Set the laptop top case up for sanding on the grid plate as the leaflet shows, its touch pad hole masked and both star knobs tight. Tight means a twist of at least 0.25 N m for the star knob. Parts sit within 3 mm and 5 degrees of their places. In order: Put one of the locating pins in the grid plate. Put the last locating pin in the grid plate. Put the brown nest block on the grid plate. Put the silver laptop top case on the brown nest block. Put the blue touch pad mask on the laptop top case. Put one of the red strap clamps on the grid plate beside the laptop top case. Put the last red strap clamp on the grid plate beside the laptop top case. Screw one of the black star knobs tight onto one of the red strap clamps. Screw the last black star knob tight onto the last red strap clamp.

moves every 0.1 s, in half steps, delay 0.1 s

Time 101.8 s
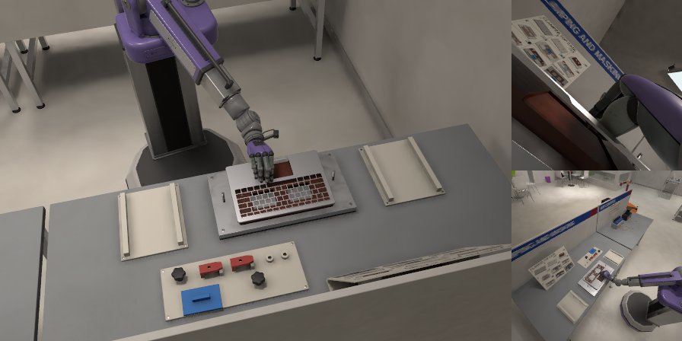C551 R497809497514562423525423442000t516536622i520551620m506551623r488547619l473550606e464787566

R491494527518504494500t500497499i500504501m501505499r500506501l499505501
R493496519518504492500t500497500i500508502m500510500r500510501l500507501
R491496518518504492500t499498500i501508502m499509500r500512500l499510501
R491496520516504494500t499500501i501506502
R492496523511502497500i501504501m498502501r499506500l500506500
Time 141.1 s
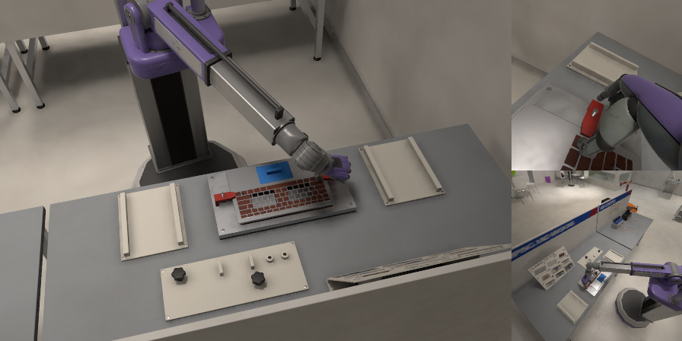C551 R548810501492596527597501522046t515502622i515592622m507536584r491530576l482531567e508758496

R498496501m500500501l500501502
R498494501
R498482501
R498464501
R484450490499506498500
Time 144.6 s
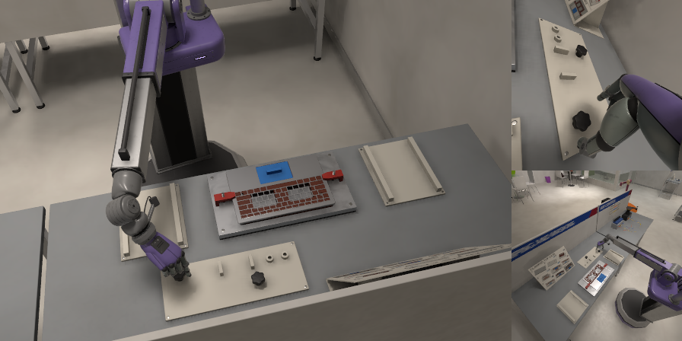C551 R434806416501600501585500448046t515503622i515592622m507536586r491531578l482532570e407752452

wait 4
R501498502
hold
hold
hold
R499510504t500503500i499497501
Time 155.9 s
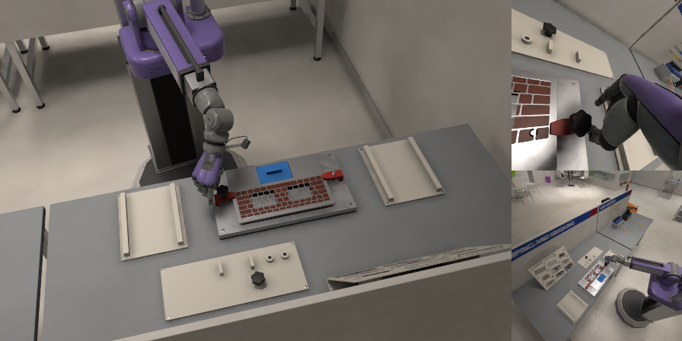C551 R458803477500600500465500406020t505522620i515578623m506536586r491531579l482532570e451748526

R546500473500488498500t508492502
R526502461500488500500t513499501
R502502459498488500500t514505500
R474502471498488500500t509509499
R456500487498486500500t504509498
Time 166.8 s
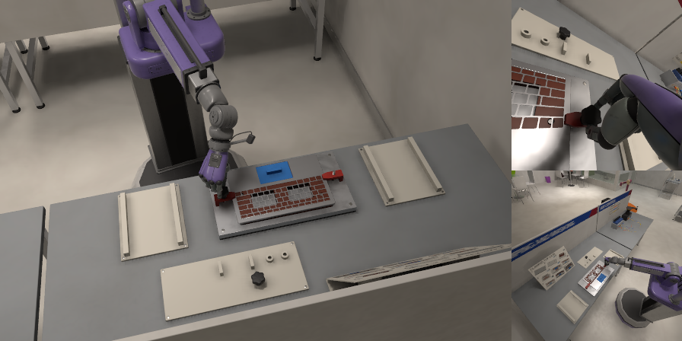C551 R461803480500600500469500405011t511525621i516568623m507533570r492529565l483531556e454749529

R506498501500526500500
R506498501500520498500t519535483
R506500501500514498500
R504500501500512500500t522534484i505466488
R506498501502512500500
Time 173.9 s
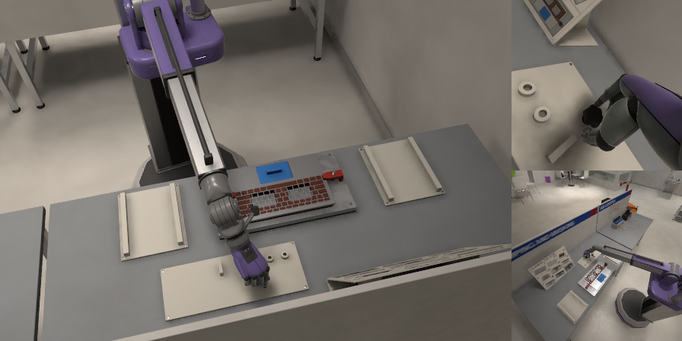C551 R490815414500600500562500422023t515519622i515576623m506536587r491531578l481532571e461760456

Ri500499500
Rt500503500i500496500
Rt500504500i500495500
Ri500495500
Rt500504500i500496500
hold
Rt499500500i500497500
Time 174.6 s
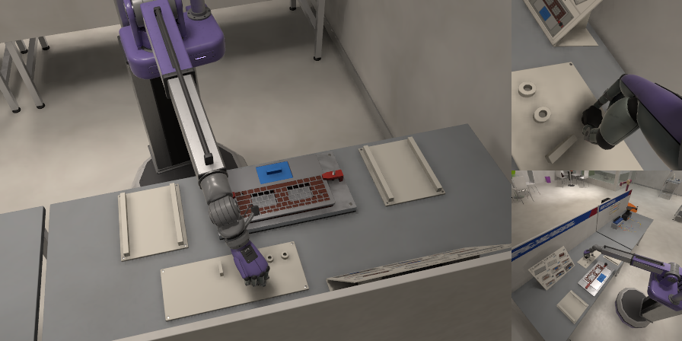C551 R490815414500600500562500422017t515522622i515571623m506536587r491531578l481532571e461760456

Rt501513497i502484497m500499498r500499498l501500498
Rt502523492i504474493m500498496r500499496l502499496
R500482502t502522493i503477494m500498496
R500462502i502480495m500498496r500499496l502500496
R507440512500494500500i502479495m500498496r500499496l502500496
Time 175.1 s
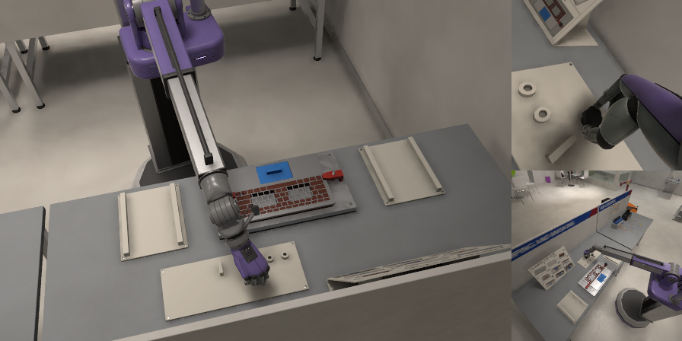C551 R490814414500600500562500422013t515523622i516568623m506535584r492530575l482531567e461759456

R515428529500484500500t502520494i503480495m500498496r500499496
R532442553500472500500t502518495i503481496m501499496r500499496l501499496
R547470576500460500500t501515496i502483497m501499496r500499496l501499496
R556488587500452500500t501512497i502486497m500499496r500499496
R557492591500450500500t501510498i502488498m500499496r500499496l500500497
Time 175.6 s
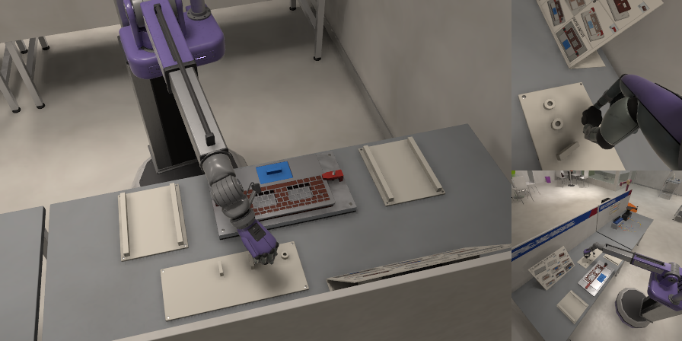C551 R497801424499600499576500435012t515523622i515568623m507533578r492529571l483530561e464748463

R559492593502450499500t500508499i501492499m500499496r500499496
R559492593502450499500t500507499i501493499m500500497r500500497l500501499
R559494591502450499500
R559494591502450500500t500506498i500495499m500501499r500501499l501501502
R559492591502452500500t500504499i500497500m500501502l500500503
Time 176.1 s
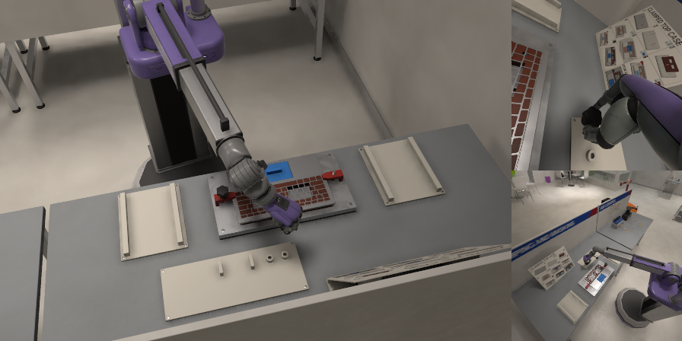C551 R513799448499600499597500475013t515522622i515568623m507532573r492528566l483531558e474746474

R559492593502450499500m500501504r500501502l500500505
R557494591502450499500t501507498i501494499m500501505r499501502l500500505
R557494591502450499500t501511497i502489498m500500501r499501500l501500502
R559494593502450500500t501510498i501490499m500500497r500500497l501500499
R557494591502452500500t501512497i502487498m500499496l501500497
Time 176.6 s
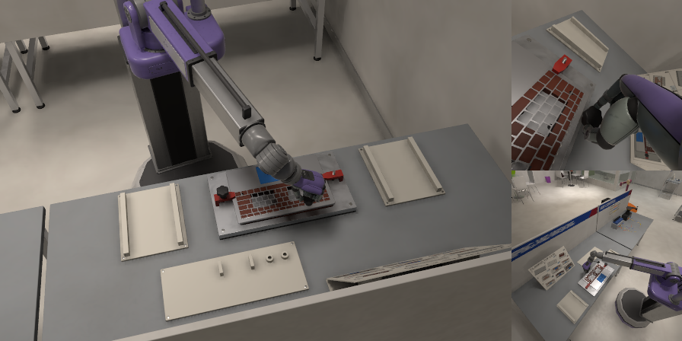C551 R529798472500600499598501521014t515523622i515569623m507533577r492530570l483531562e489745484

R557492591502452499500t502518495i503481496m500500496r500500496
R554492586502454499500t501517495m500500497r500500496l501500498
R547494576502458500500t501514497i501485497m500500497r500500496
R540496564502466500500t501512497i501488498
R529502547502474500500t501511497i500489498l500500499
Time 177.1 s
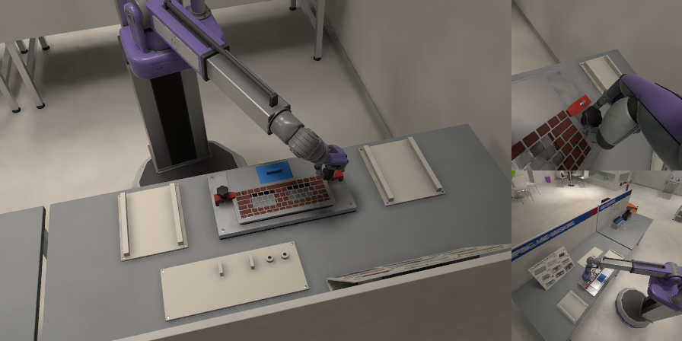C551 R544797495499600499581501559013t515523622i516568623m507533571r492529565l483531558e507744495

R517508531500484500500t501510498i501490499
R506508516500492498500t501508499i501493499
R500502506t501506499i501495499m500500501l501500502
Rt500505499i500496500m500500503r499500501l501500503
Rt500504499i500497500m500500505r499500503l501500505
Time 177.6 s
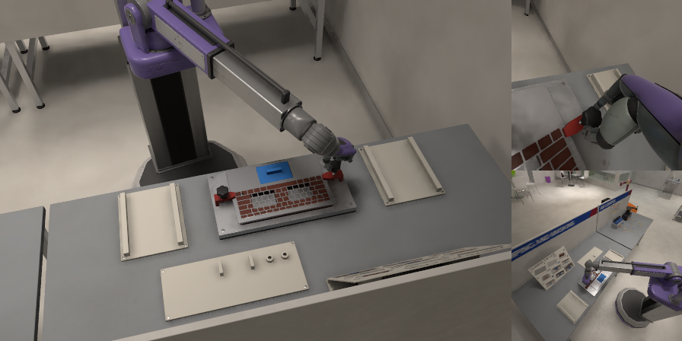C551 R549798502500600500572500569014t515522622i515568623m507533570r492529564l483531557e514745499

R498498501i500498500m500501506r499501504l501501506
Rm499501506r500501504l501501506
Rt500506499i500497500
R496496501t501508498i501495499m500500501l501500502
Rt501509498i501493499m500500498r500499498l501500500
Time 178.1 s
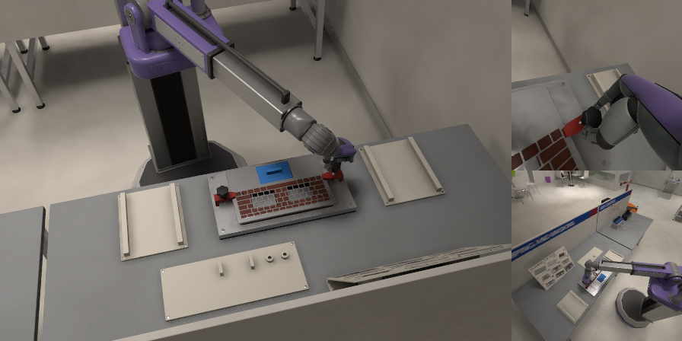C551 R549798502500600500572500569015t515521622i515568623m507533578r492530570l483531563e514745499

Rm500500497r499499496l501500498
Rt500511497i501489498m500499497
Rt501517496i502483497m500499497r500499496l501500498
R498500500t501518495i503482496m500499496r500500496l501500498
R498504500i503482496r500500496l500500498
R498508500t501514496i502485497m500500496r500500496l500500498
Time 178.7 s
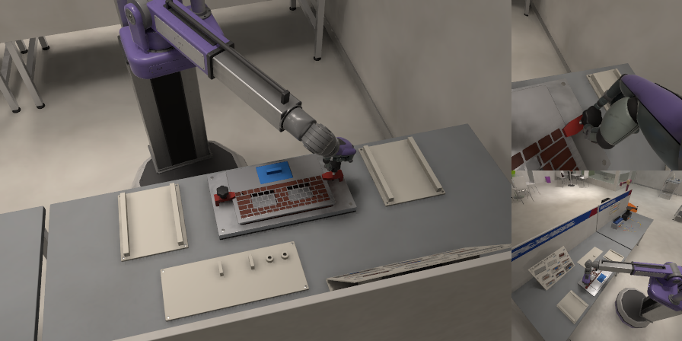C551 R549798502500600500572500569012t515523622i515568623m507533574r492529567l483531560e514745498

R500508502t501511497i501488498
R500508502t501512497i501487498l501500499
R498508501
R498508501t500510498i501489498
R498506500t500508499i501492499
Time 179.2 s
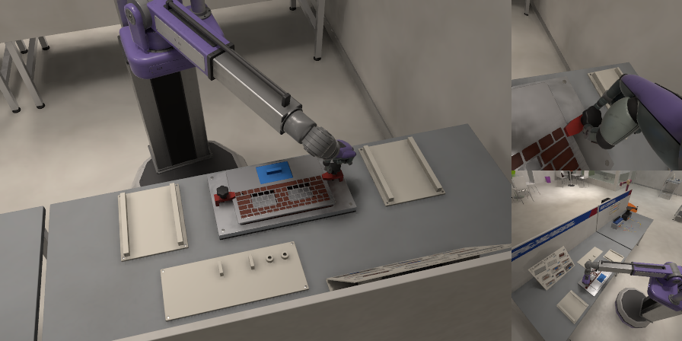C551 R549801502500600500572500569013t516523622i515568623m507533570r492529564l483531557e514748498

Rt500506499i501494499m500500502l501500502
R498498501m500500503r499501501l501500503
R498498500t499506499m500500504r499501502l501501504
Rm500500503
R498498500m500500502r500500501
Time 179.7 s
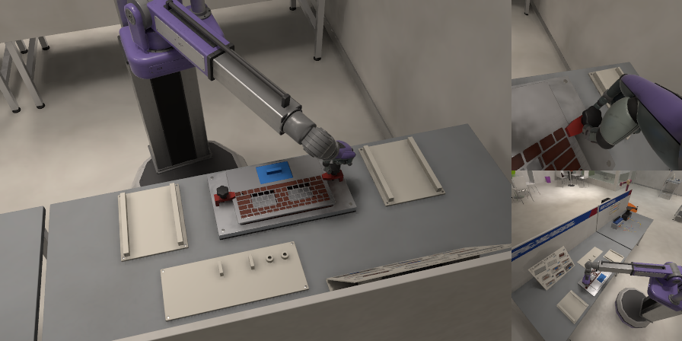C551 R549802502500600500572500569013t516522622i515569623m507533573r492529566l483531559e514749499

hold
hold
R498498500502508500500t499509498i501491499m500501502r499500500l501500502
R498498500502520500500t500515496i502485497m500501500r499500499l501500501
R498498500500540500500t500517495i502483496m500500498r500500497l501500499
R500498498500562500500t501514496i502485497m500499496r500500496l501500498
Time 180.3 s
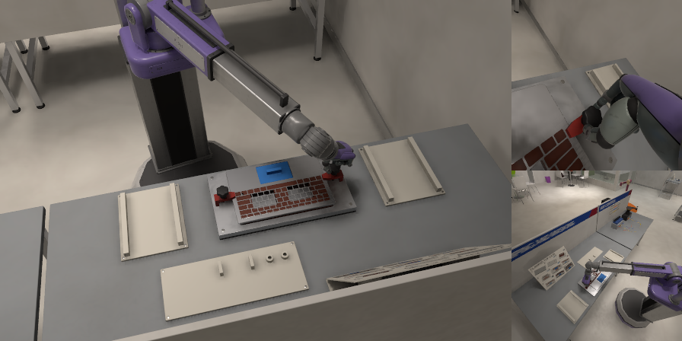C551 R549802502499600501579500561013t515523622i516568623m507533576r492530568l483531561e513749499

R499498498500582500500t500512497i501488498m500499496l500500497
R498498500498598500500t501516496i502485497r500499496
R498498500496606499500t500517495i501483496m500500498
R498498500498606500500t501515496i502484497l501500500
R499498498498606500500t501514496i502486497m500500499l501500500
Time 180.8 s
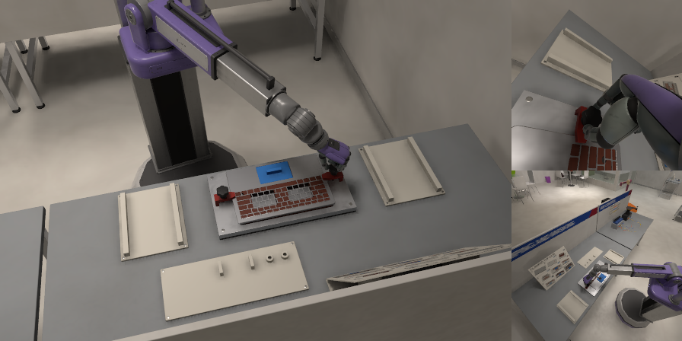C551 R549802502499600501598501483012t515523622i515568623m507533571r492529564l482531557e503748517

R499498498498606500500t501513497i502487498
R498500500498606500500t501512497i501488498m500500499
R498500500498606501500i500489498
R496500499498608501500t501510498i500492499
R496498499499606504500t501508498i500494499m500500501l501500501
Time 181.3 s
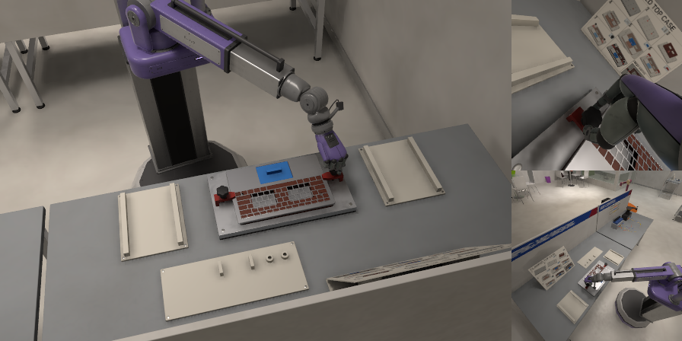C551 R549802501501600501542501409013t515522622i515567623m507533570r492529564l483531557e511748537

R496498499499590504500t501506499i500496500m500500503r499501501l501500503
R498498500499570504500t501505499i500497500m500500506r499501503l501500505
R498498501500542502500t501505500i500498500m500501507r499501505l501500506
Rm500501507r500500505l501501506
Rm499501505r500500504l500501505
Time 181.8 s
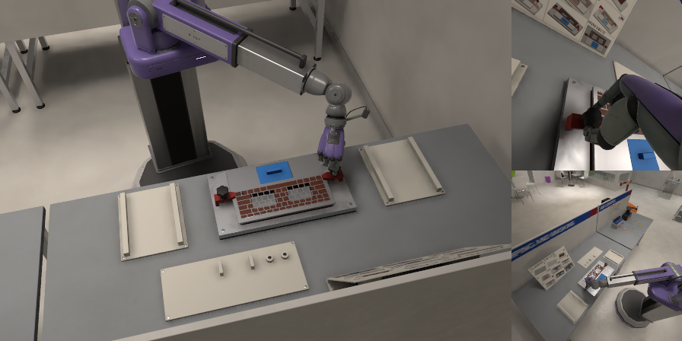C551 R549802501501600500481500402015t513521622i515568623m507533576r492530568l483531561e528748542

Rt502504499m499501504r500500503l500501504
R499500498t502503499i500498500m500501502l500500502
R516502479501494502500t501501500i500499500m501500499r500500499l500500499
R529502460500490500500t500500501i500501500m501499498r500500498
R521502452500488500500t501502500
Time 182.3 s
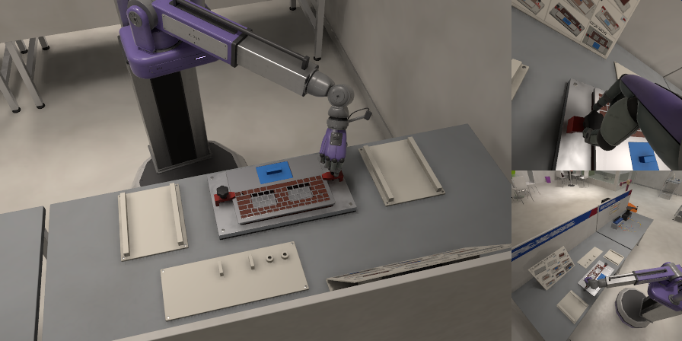C551 R551802499500600501484501401019t513517623i515567623m507534580r492530572l482531564e530748540

R499500454500486500500t500504499i500503500
R475498467500486500500
R458498479498486500500t497502499i500504500
R449498499498486500500t492498499i500508500m499501502r500500502l500500501
R450498516500486500500t488492500i500508500m499501503r500501503l500501502
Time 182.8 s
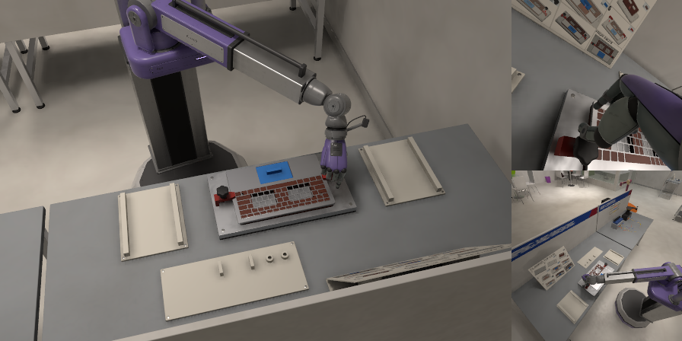C551 R549802490500600500495500400014t523524621i515571623m507533579r492530571l482531563e526749532

R469502531500484500500t488485501m499501505r500500504
R492502539500484500500t492483501m500501505r499501505l500501505
R518500535500486502500t498490500m500501503l500501505
R537498524500488500500t501496500m500501503
R548498508500486500500t504504501m500501502r500501501l500500503
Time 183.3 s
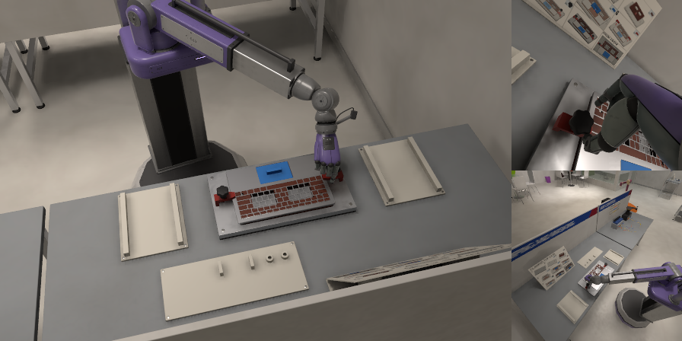C551 R546803497500600500508500400032t510510622i515578623m507535585r491531577l482532569e519749538

R547498493500486500500t506507501m500501502l500500501
R535498478500488500500t508509500m500501501l500500501
R515500467500488498500t507512499
R489498464500486498500t503511498
R466498471498486500500t500508498
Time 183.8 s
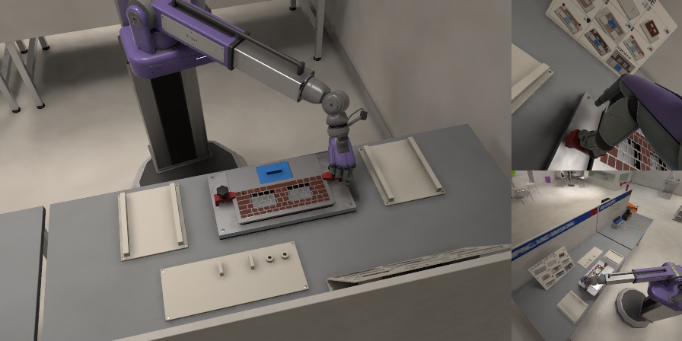C551 R555803493500600501520501402027t518515622i515578623m507536587r491532578l482532570e526749534

R453498484498486500500t496506499
R446498501500486500500t492501500
R458500518500486500500t490493502
R479502534500486500500t490487503
R508502541500486500500t493485502
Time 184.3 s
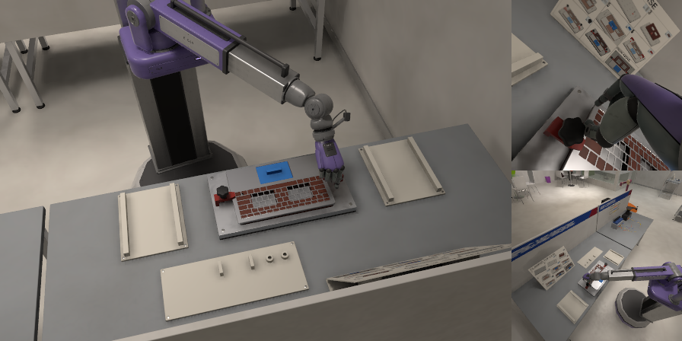C551 R546802492500600500532500405014t516529619i515578623m507536587r491532578l482532570e514749532

R529500538500486500500t497484502
R545498526500486500500t503486502
R551498511500488498500t509493502
R544500490500488498500t512500501
R526502471500488498500t512506500
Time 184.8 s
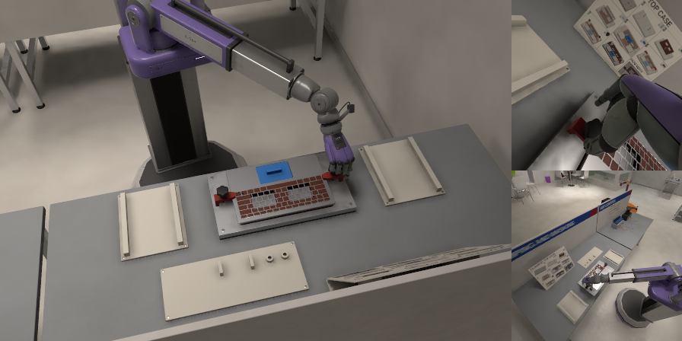C551 R555802499500600501543501410036t509506623i515578623m507536587r491532578l482532570e518749536

R497500462500488500500t507508498
R474498463498486500500t503509498
R457498473499486498500t497508498
R448498485500486500500t491505499
R451498504500486500500t486497501
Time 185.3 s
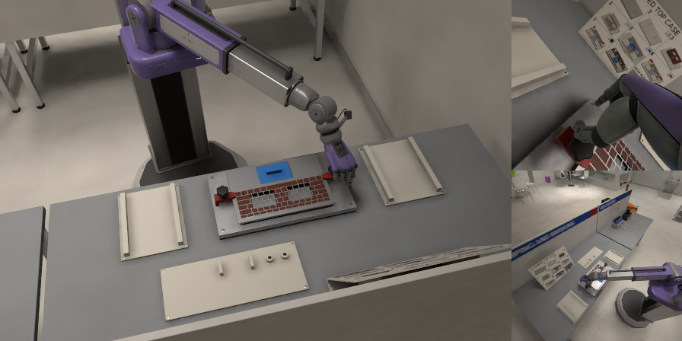C551 R554803492501600501553500415018t532525619i515578623m507536587r491532578l482532570e516749529

R465502524500484500500t485488503
R494504542500484500500t487483503
R516504550500486500500t492481503
R535502542500486500500t499485502
R545500528500486500500
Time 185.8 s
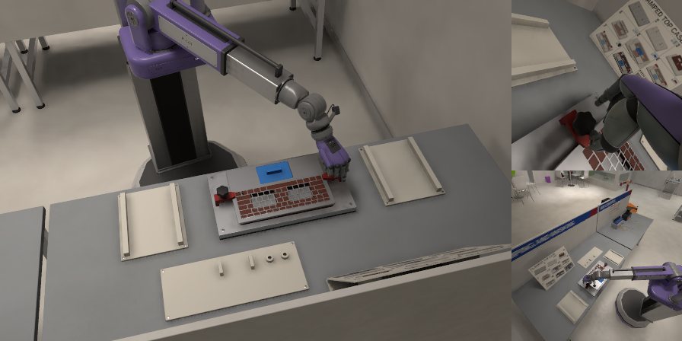C551 R550803498500600501563500423028t503515619i515578623m507536587r491532578l482532570e510749532

R544500505500488500500t510500501
R535502482500488498500t513505500
R513502464500486498500t509506499
R489500456500486498500
R467500461499486498500t497503499
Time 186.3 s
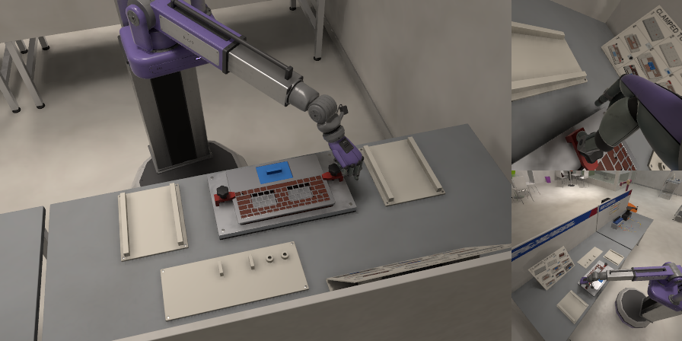C551 R559803497500600501572501431033t523509621i515578623m507536587r491532578l482532570e517749529

R454500470498486500500t494502500
R451500491500484500500t482497501
R458502512500484500500t483489502
R476506537500484500500t482481503
R499508551500484502500t487478503
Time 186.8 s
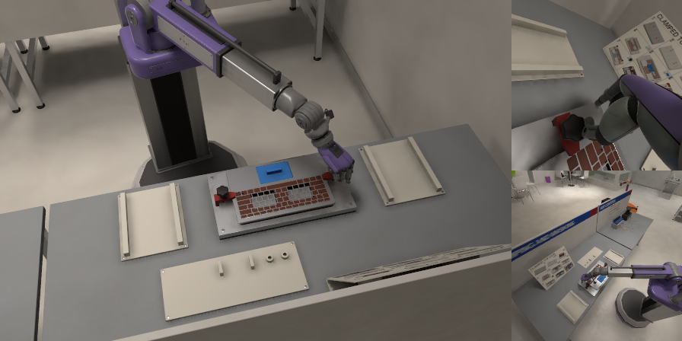C551 R551802494501600501580500440011t518532615i515578623m507536587r491532578l482532570e508748523

R520508552500486502500t494477503
R535506542500486500500t502484502
R539506518500486498500t506493501
R534506494500486498500t510496502
R521508472500488498500t512497502
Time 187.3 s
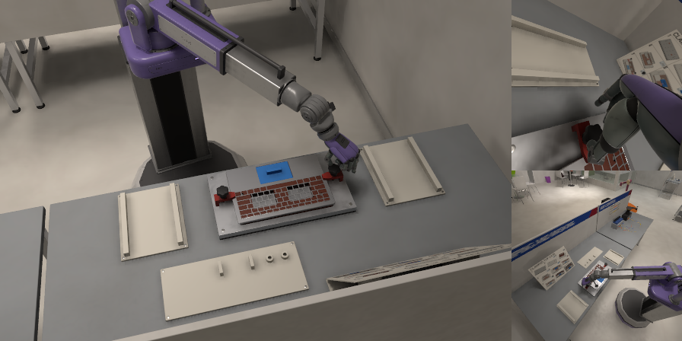C551 R557802502499600500587501451040t502502618i515578623m507536587r491532578l482532570e512748529

R506508458501488496500t513503501
R490510456501486496500t509507500
R475510461499486496500t503510500
R468510479497486495500
R467510502497486495500t490509501
